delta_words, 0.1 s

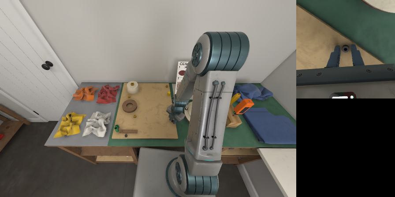R 174 690 372, 0 100 0, 64 0 -77, 25. Base. Camera 716, 0 77 64, 100 0 0

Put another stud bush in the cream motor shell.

R right 0 close 4 B500500500
